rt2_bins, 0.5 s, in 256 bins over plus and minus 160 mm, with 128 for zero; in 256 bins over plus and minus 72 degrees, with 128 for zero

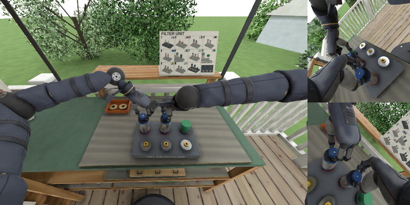R 474 -41 1017, -1 1 -100, 96 28 0, 26, tips 14 26 124, 24 67 125, 6 66 125, -10 42 56, -22 42 51. L 470 76 1016, 1 0 -100, 18 98 0, 25, tips 13 -27 124, 24 -69 125, 4 -67 125, -10 -41 57, -21 -41 52. Base. Head 3 42. Camera 134 4 1409, 74 4 -67, 5 -100 0

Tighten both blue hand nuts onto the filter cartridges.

0 128 128 128 128 128 56 227 128 128 129 128 128 128 128 128 128 127 129 127 128 128 128 128 128 129 128 128 56 227 128 128 128 128 128 128 128 128 128 128 127 127 128 128 128 128 128 128 128 128
